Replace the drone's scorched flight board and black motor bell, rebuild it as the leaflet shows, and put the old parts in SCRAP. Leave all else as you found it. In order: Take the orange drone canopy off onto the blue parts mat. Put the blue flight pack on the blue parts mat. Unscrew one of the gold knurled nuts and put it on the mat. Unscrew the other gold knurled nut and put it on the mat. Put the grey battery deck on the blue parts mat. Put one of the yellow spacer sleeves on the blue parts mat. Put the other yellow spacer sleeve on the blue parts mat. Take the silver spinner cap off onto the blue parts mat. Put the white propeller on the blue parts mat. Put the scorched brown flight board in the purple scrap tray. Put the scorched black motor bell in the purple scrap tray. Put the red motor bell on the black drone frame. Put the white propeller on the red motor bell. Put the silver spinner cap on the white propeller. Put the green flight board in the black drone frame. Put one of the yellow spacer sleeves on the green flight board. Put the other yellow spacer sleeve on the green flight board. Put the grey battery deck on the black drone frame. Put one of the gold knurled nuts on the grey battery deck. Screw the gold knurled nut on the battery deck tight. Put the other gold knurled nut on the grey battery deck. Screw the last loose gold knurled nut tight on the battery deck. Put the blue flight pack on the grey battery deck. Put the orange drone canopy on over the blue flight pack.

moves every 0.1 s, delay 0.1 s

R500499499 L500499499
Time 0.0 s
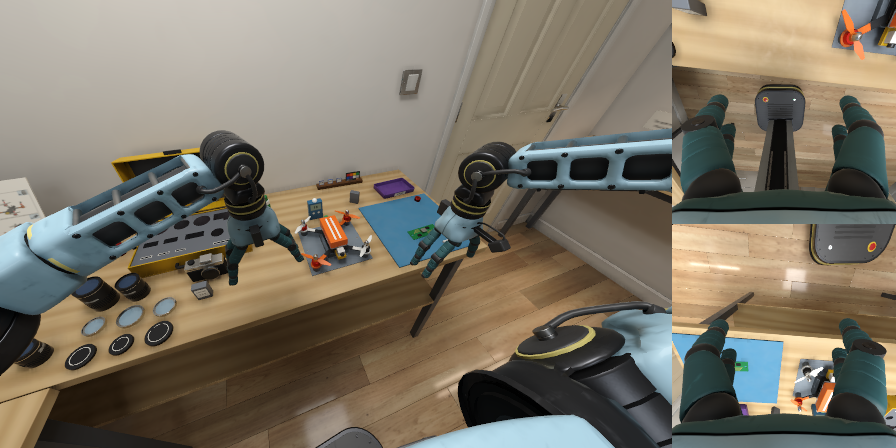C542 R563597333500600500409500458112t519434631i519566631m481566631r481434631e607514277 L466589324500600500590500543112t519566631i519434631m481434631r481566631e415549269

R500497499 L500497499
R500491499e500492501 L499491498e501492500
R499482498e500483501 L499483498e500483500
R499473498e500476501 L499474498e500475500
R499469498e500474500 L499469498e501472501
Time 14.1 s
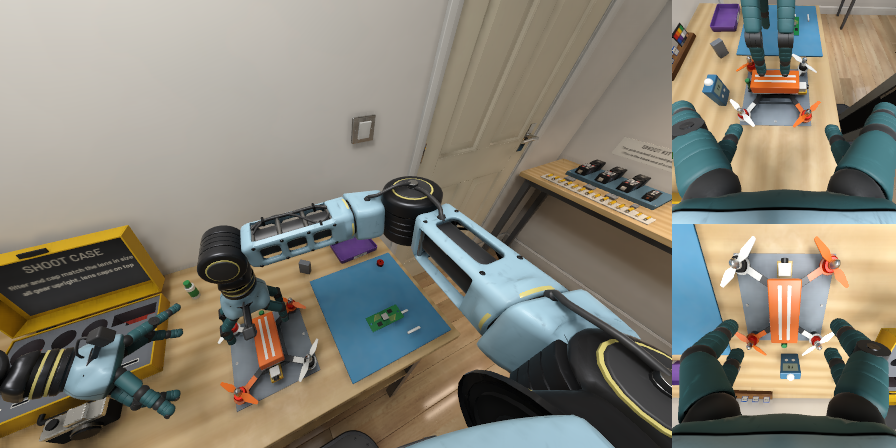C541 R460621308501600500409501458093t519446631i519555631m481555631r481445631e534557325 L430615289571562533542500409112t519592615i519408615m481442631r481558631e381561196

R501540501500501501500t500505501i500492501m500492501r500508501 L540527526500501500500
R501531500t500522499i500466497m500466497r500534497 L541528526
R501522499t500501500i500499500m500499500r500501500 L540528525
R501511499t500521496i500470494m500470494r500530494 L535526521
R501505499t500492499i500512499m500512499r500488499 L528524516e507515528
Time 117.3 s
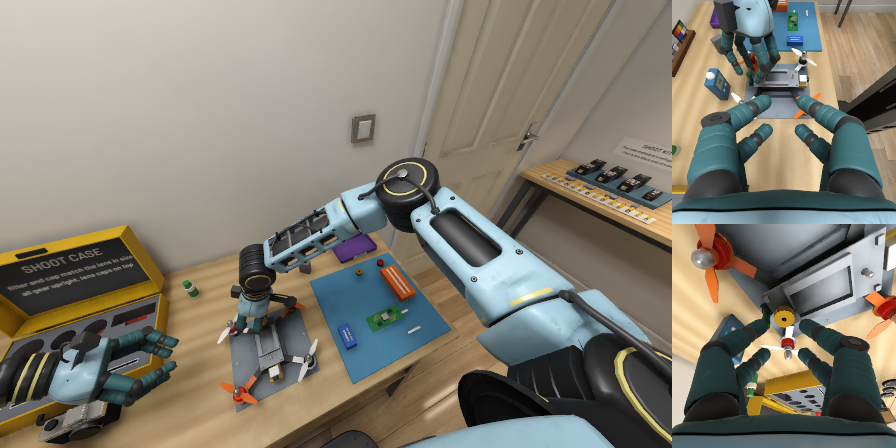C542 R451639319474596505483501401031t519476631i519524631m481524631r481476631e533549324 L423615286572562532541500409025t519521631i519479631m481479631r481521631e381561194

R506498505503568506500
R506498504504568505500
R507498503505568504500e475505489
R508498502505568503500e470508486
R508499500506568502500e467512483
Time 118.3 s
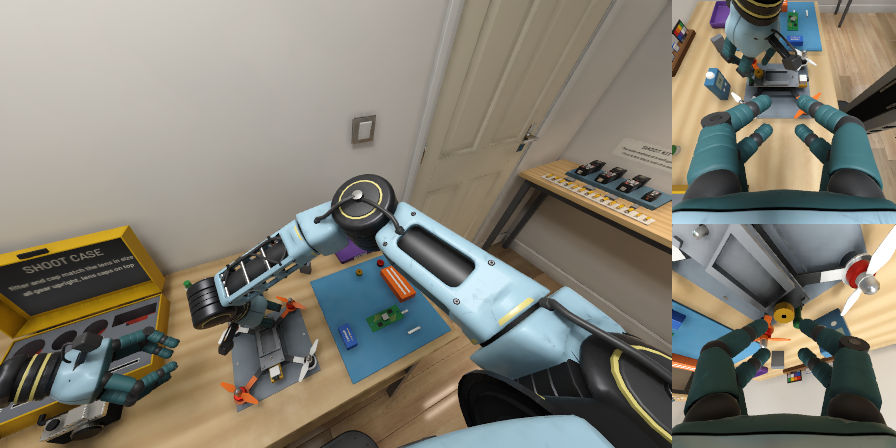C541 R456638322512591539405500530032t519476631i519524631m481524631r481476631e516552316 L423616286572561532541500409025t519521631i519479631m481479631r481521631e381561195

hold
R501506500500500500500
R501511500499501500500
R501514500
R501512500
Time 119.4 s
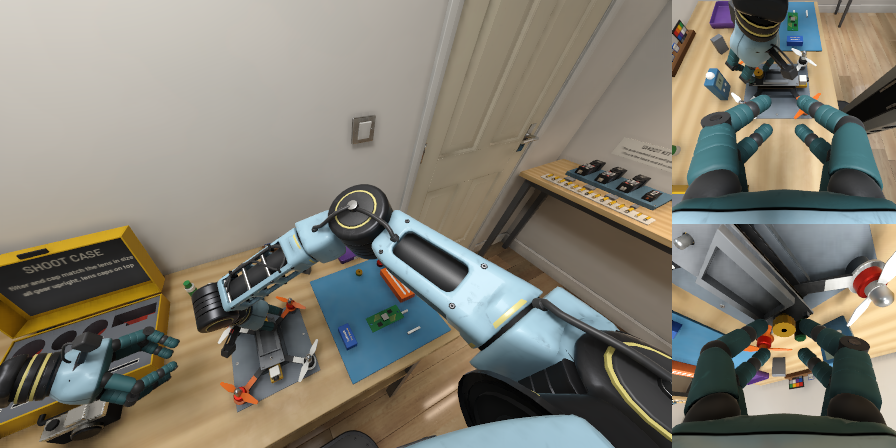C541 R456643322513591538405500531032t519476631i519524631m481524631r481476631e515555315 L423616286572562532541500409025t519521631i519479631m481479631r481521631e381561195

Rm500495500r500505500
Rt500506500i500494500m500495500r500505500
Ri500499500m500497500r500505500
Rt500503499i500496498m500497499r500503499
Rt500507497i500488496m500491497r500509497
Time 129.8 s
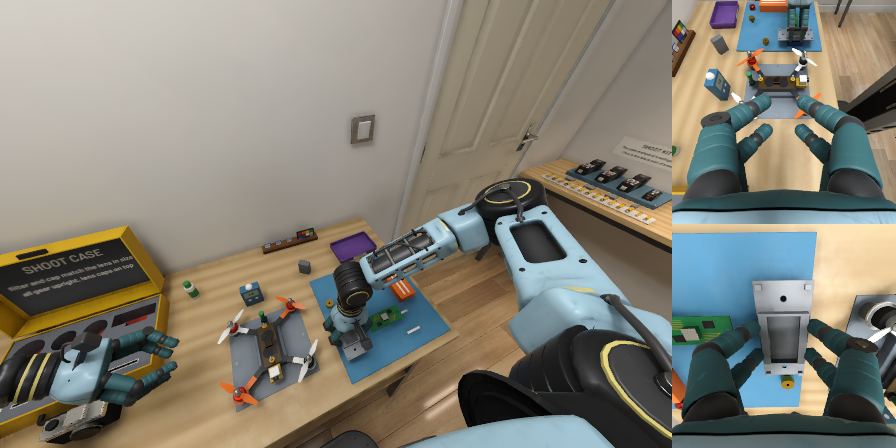C541 R511651315499600500409499460045t519469631i519531631m481531631r481469631e577558324 L423616286572562532541500409025t519521631i519479631m481479631r481521631e381562195

R501508499
hold
hold
R501502500
hold
Rt500507499i500488498m500487498r500512498
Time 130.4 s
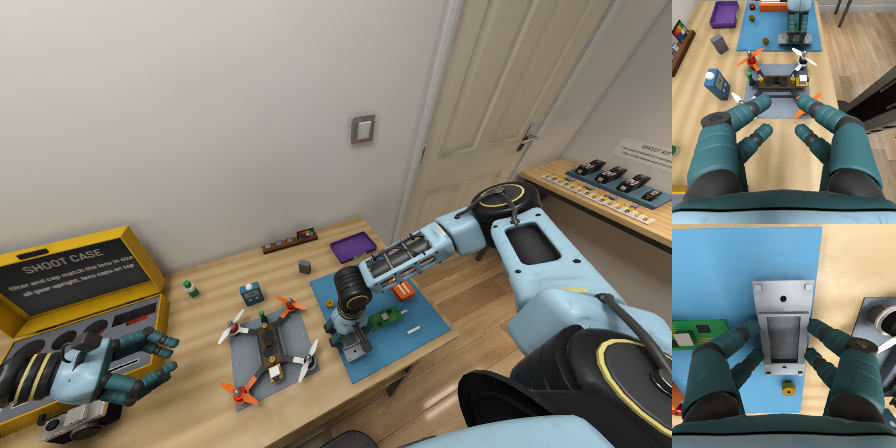C541 R511654315500600500409500460046t519469631i519531631m481531631r481469631e576559324 L423616287572562532541500409025t519521631i519479631m481479631r481521631e381562195

Rt500502499i500496499m500496499r500504499
R501502500500501500500t500499500i500501500m500501500r500499500
Rt500497500i500503500m500503500r500497500
R501501499500500500500t500495500i500505500m500505500r500495500
R500494499500498500500t500492500i500508500m500508500r500491500
R497485500500497500500t500492500i500508500m500508500r500491500
R486477501501493501500t500496501i500505500m500505500r500495500
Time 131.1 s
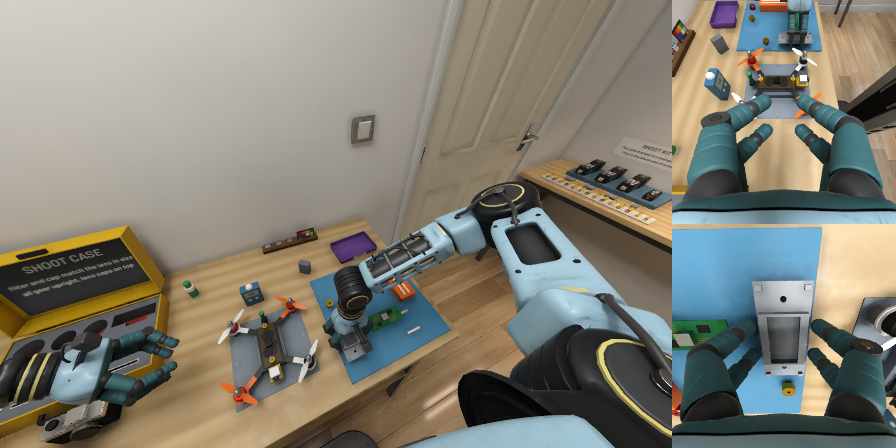C542 R511653315500600500409500459059t519462630i519537631m481537631r481463631e576559324 L423616286572562532541500409025t519521631i519479631m481479631r481521631e381562195

R473475501501489501500t500500501i500501500m500501500r500499500
R458479502502483501500
R447483504502479501500t500501500
R440487505502475501500e446495508
R438489504502472502500e444497504
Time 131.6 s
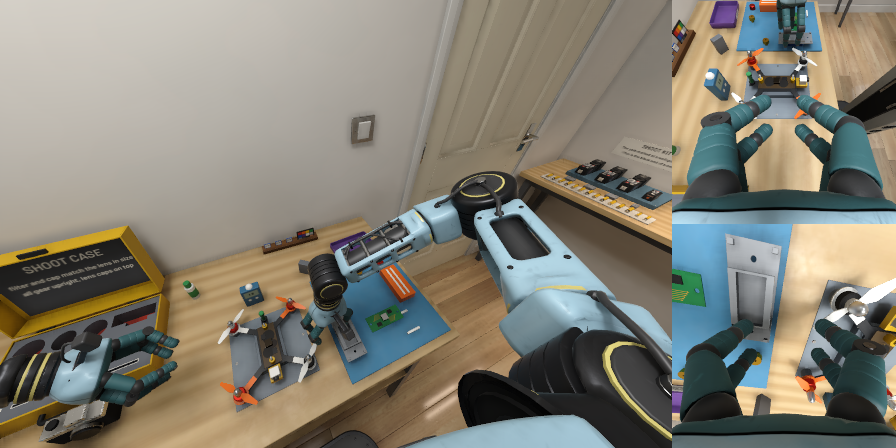C541 R495644316499600502420500440063t519461631i519540631m481540631r481460631e566556327 L423616286572562532541500409025t519521631i519479631m481479631r481521631e381562195

R438490504502471503500e446499500
R439490504502471504500e452501497
R440490505502472504500
R441491505502474503500
R447493504502479503500
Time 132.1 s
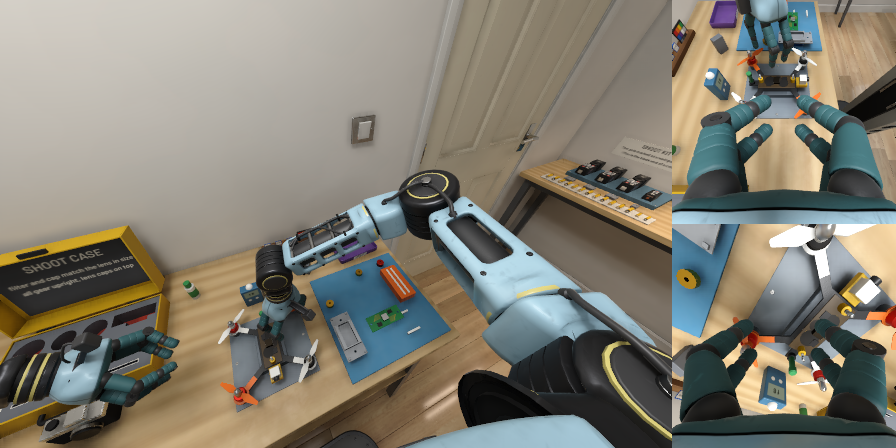C541 R468640318494600502453500412063t519461631i519540631m481540631r481460631e543556327 L423616286572562532541500409025t519521631i519479631m481479631r481521631e381562195

R455497503501484503500
R469503503501489502500
R481507502501493502500
R492506502
hold
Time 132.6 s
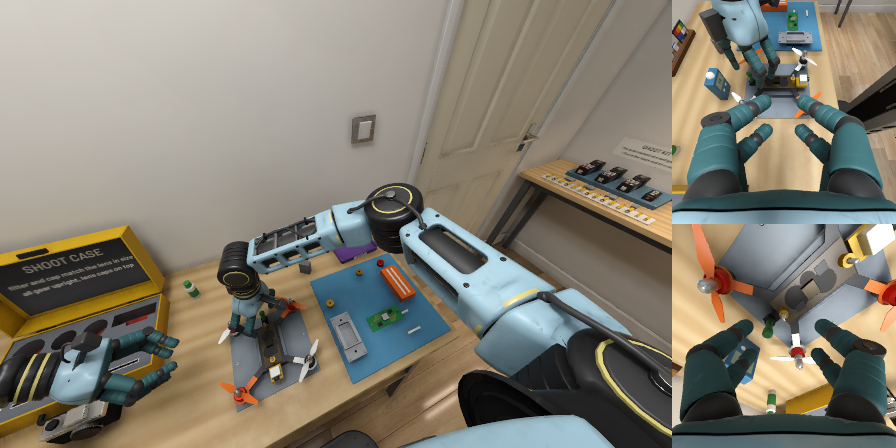C541 R451640320492600502472500404063t519461631i519540631m481540631r481460631e529559322 L423616286572562532541500409025t519521631i519479631m481479631r481521631e381562195

R501501500
hold
hold
R501502500t500506500i500494500m500494500r500506500
R501505500t500512500i500488500m500488500r500512500
R501508499500499500500t500512500i500488500m500488500r500512500
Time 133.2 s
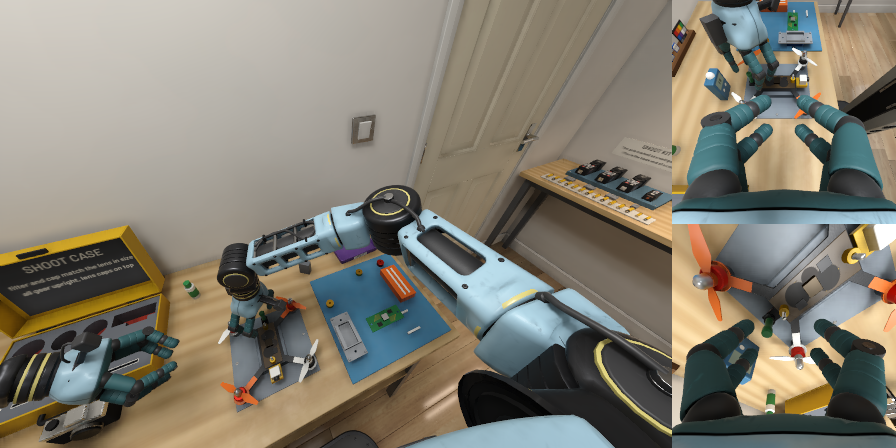C541 R451641320491600502472500404058t519463631i519537631m481538631r481462631e528560322 L423616286572561532541500409025t519521631i519479631m481479631r481521631e381562195

R501509499t500512500i500488500m500488500r500512500
R501510499i500488500m500488500r500512500
R501511499t500505500i500495500m500495500r500505500
R502511499t500504500i500495500m500495500r500505500
R502511500t500503499i500497499m500497499r500503499e496503498
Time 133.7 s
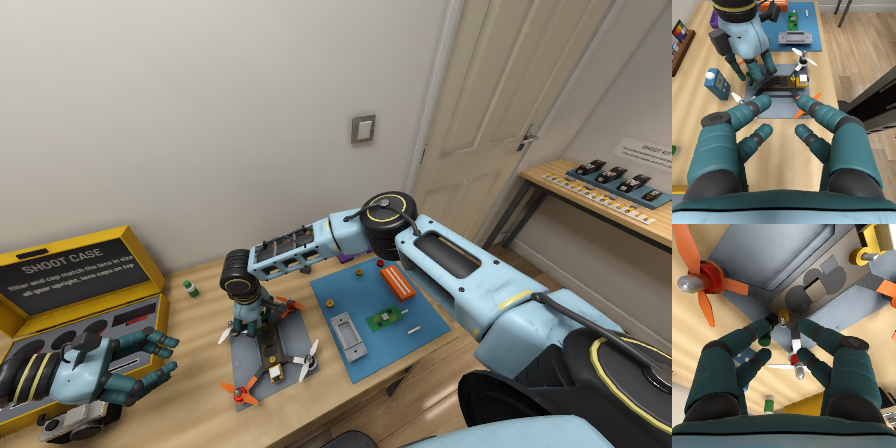C541 R451646320491600502473500404029t519478631i519522631m481523631r481477631e527563321 L423616286572562532541500409025t519521631i519479631m481479631r481521631e381562194

R501510500t500506499i500492498m500491498r500509498
R501508500t500502499i500497499m500497499r500503499
R501505499t500505499i500493498m500492498r500507498
R502504499t500498501i500502501m500502501r500498501
Rm500503501
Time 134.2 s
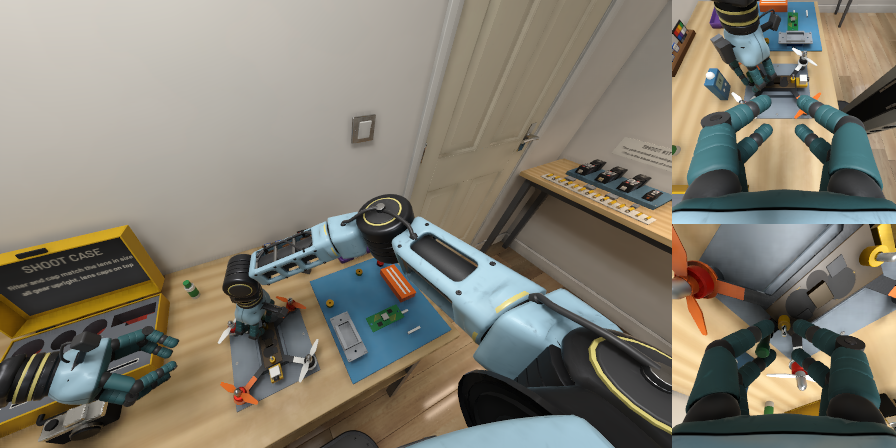C541 R451649320491600502473500404017t519483630i519516629m481516630r481484629e526564321 L423615286572562532541500409025t519521631i519479631m481479631r481521631e381561194

hold
R501500500
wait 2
Rt500505500i500496501m500496501r500504501
hold
Rt500506500i500496500m500495500r500504500
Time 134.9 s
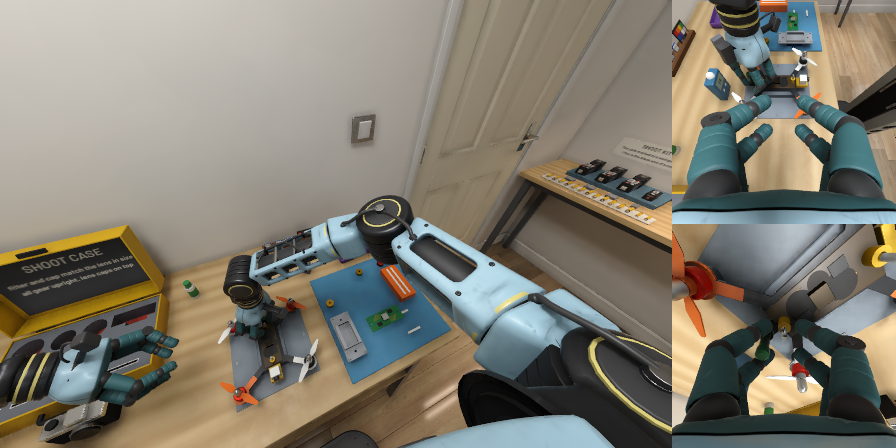C541 R451650320491600502473500404021t519481631i519519631m481519631r481481631e526564320 L423615286572561532541500409025t519521631i519479631m481479631r481521631e381561194

Rt500506500i500494500m500494500r500506500
Rt500505500i500494500m500494500r500506500
Rt500506500m500494500
Rt500500499i500500499m500494500r500506500
Rm500494500r500506500
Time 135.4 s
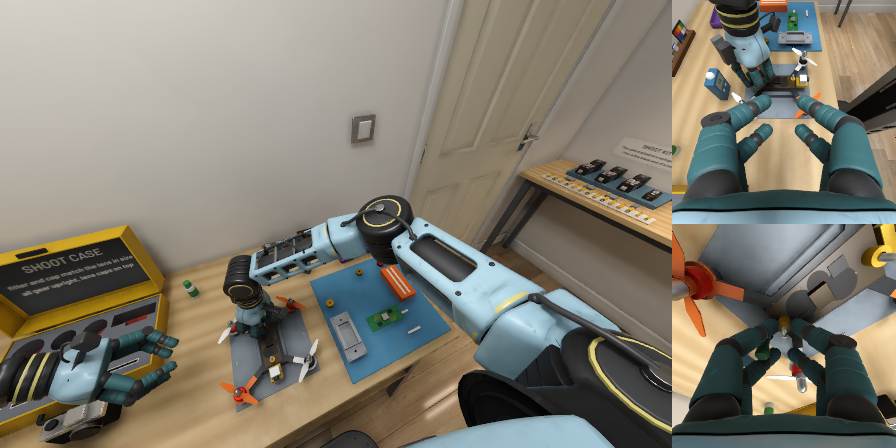C541 R451650320491600502473500404009t519488632i519514632m481511631r481489631e526564321 L423615286572561532541500409025t519521631i519479631m481479631r481521631e381562194

Rt500502499i500497499m500497500r500504500
Rt500507498i500491497m500496497r500504497
Rt500510497i500486496m500491495r500508495
hold
R501498499
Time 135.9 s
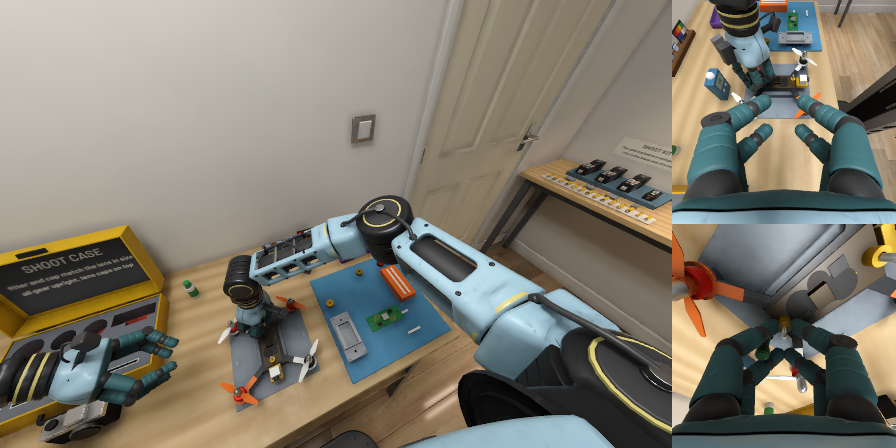C542 R451650320491600502473500404008t519489631i519513631m481506630r481494630e526564320 L423615286572561532541500409025t519521631i519479631m481479631r481521631e381562194

R501493499i500488495
R501486499
R502481499
R502478499
R502475500
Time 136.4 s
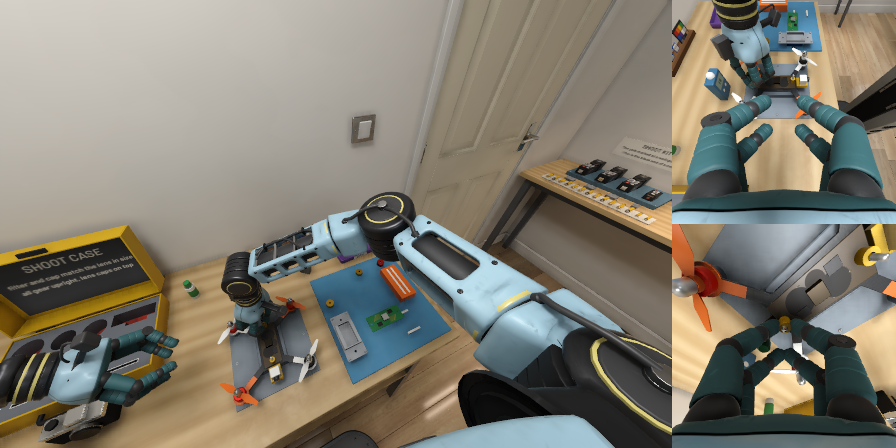C542 R451646320491600502473500404007t519489631i519513632m481506630r481494630e526562321 L423615286572561532541500409025t519521631i519479631m481479631r481521631e381561194

R503473500500501500500
R508474505500504499500
R516479511500508500500
R529490521500513500500e524489509
R539501528500518500500
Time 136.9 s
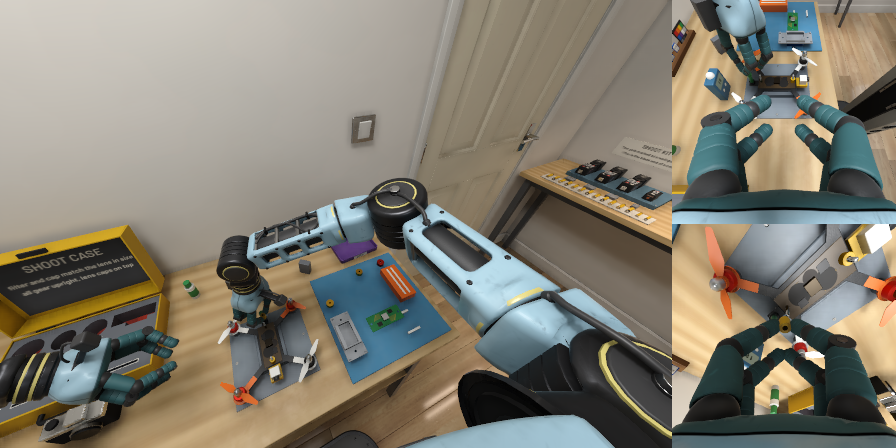C541 R453636321492600503469500405007t519490631i519513632m481506630r481494630e530557323 L423616286572561532541500409025t519521631i519479631m481479631r481521631e381561195

R546509534500524500500
R549514535500528500500
R550515536500531500500
R550516536500531499500e535503504
R549517535500530499500e532503502 Le500504501
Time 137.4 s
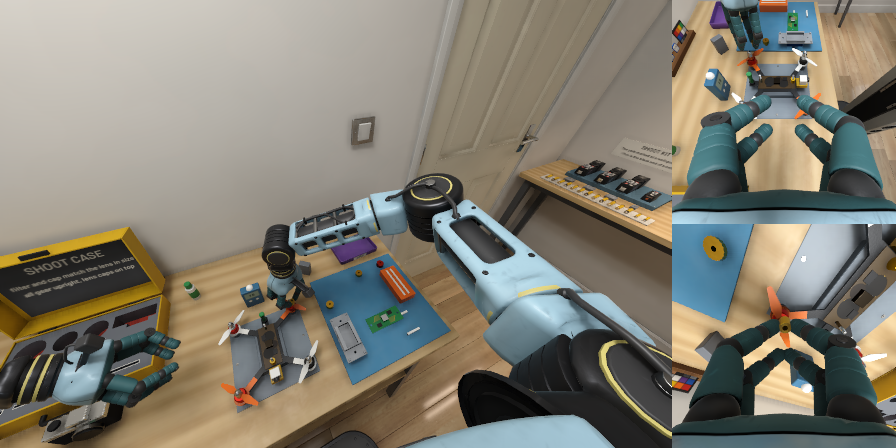C542 R471640336492600506437500422007t519490631i519513632m481506630r481494630e547558327 L423617286572561532541500409025t519521631i519479631m481479631r481521631e381562195

R546519534500527500500e529505500
R537523527500523500500
R528529520500518500500
R516530510500513500500
R507527504500508500500
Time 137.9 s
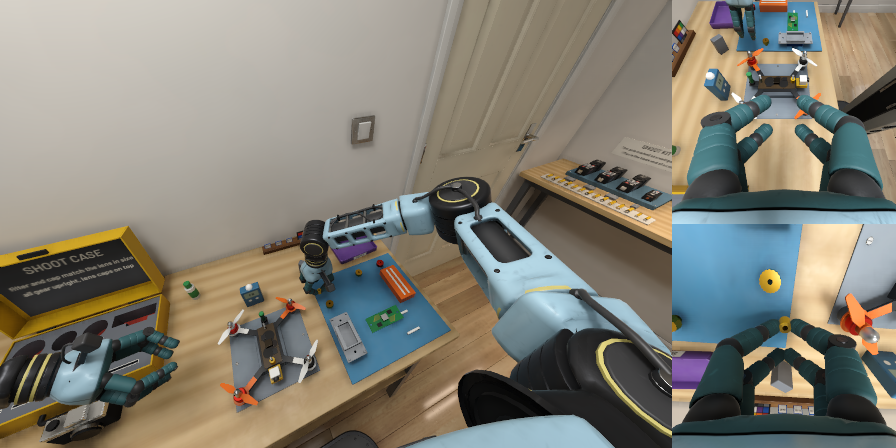C542 R489649349495600508412500452007t519490631i519513632m481506630r481494630e558560327 L423616286572562532541500409025t519521631i519479631m481479631r481521631e381562194

R502521500
R500515499
R500509499
hold
hold
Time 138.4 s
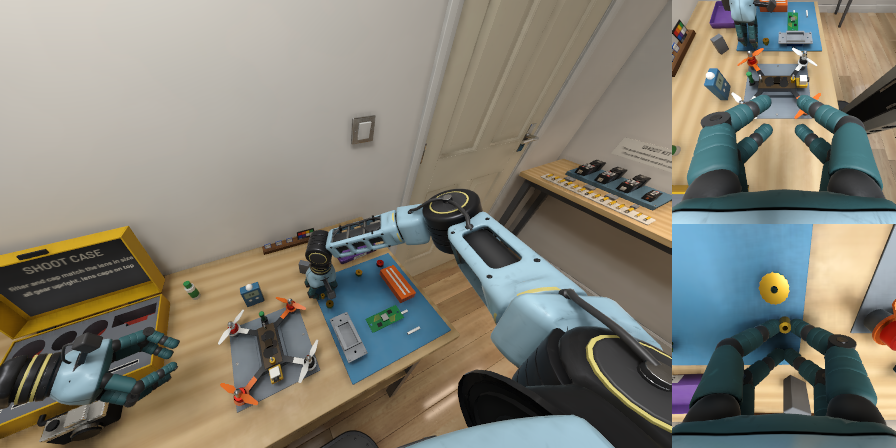C542 R491658350496600508409500459007t519489631i519513631m481506630r481494630e556565327 L423616286572562532541500409025t519521631i519479631m481479631r481521631e381562194

hold
hold
R501501500500501500500t500504499i500494498m500496499r500504499
Rt499500500i500500501m500499500r500499500
Rt500498500i500502500m500502500r500498500
R501500499501500500500t500496500i500504500m500504500r500496500
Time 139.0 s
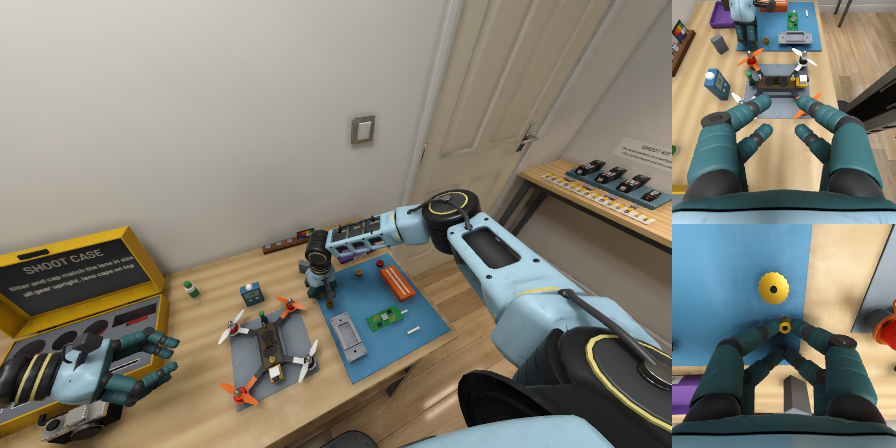C541 R491658351496600507409500459008t519489631i519513632m481506631r481493631e556565327 L423616286572562532541500409025t519521631i519479631m481479631r481521631e381562195

R501494499t500491500i500510500m500511500r500490500
R501485499t500490499i500511499m500511500r500490500
R500474498t500494499i500506499m500509500
R498468494t500499500i500500499r500495500e506482502
R493468484501500501500i500497500e503480502
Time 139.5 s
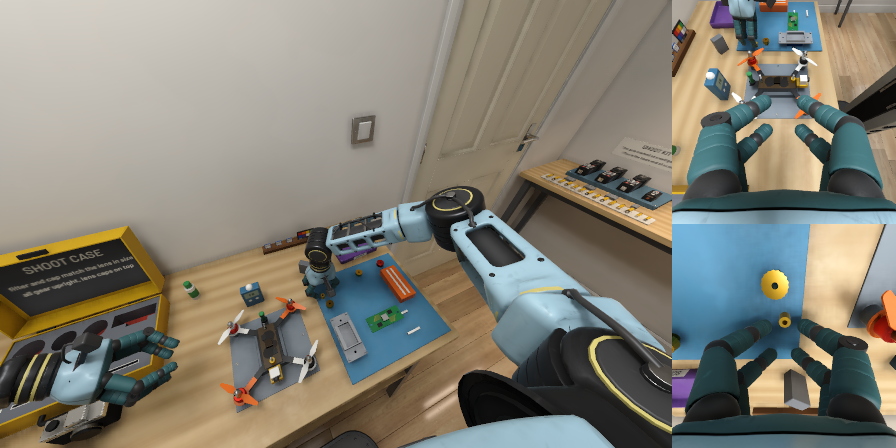C542 R491654350496600508409500459027t518479631i519522631m481517631r481483631e558563327 L423616286572562532541500409025t519521631i519479631m481479631r481521631e381562194

R486472472502500501500e496483502
R478478460503499501500 Le500501501
R474484452504499502500
R471487448505500502500
R471489447505500503500
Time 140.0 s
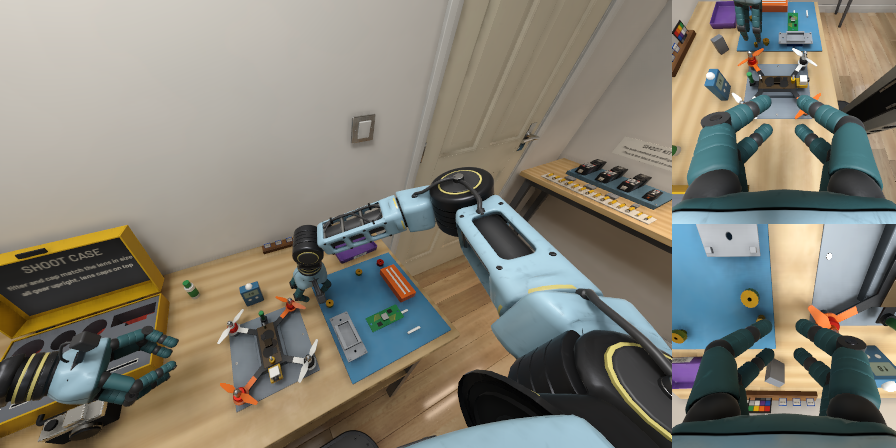C542 R484642338495599512409500459023t518480631i519520631m481519631r481481631e556555328 L423616286572562532541500409025t519521631i519479631m481479631r481521631e381562194

R471488447505500503500
R471488447504500503500
R472489448504500502500
R473491451504500502500
R477496457503500502500
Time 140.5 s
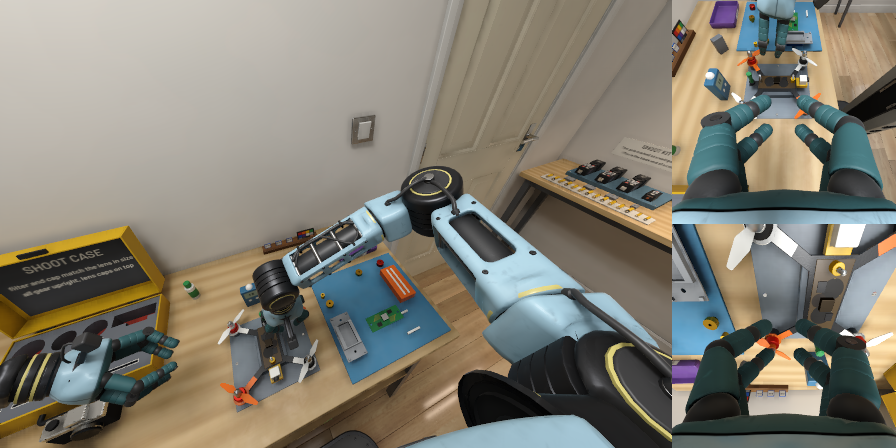C541 R470637315491598520409500459023t518480631i519520631m481519631r481481631e542554327 L423616286572562532541500409025t519521631i519479631m481479631r481521631e381562194

R481502466502500502500
R489509478
R496512489501500501500
R500510497
hold
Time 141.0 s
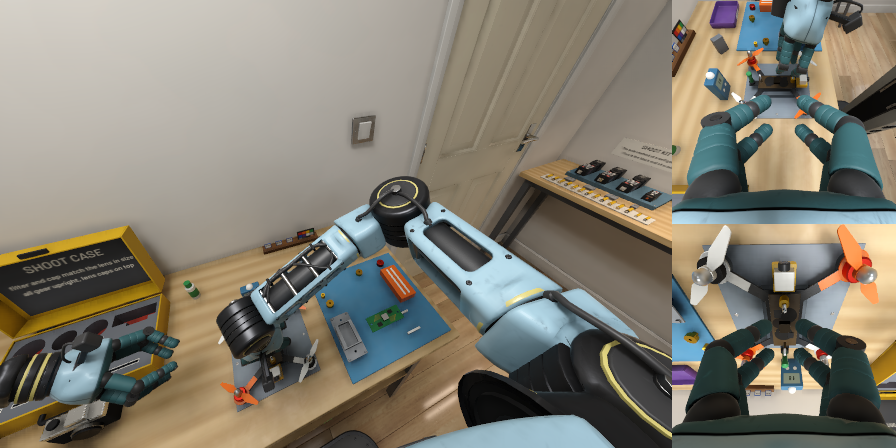C541 R463639302490597524409500459023t518480631i519520631m481519631r481481631e530557324 L423616286572562532541500409025t519521631i519479631m481479631r481521631e381562195

hold
hold
R502506499
R502512499
R502518499
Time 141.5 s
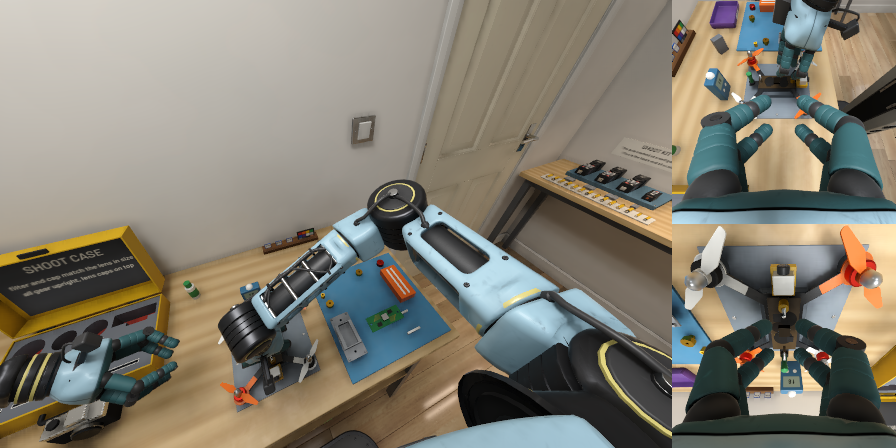C541 R463641302489597524409500459023t518480631i519520631m481519631r481481631e530558323 L423616286572561532541500409025t519521631i519479631m481479631r481521631e381562195

R501520500e494507497
R501518499e495509497
R501514499e497507498
hold
hold
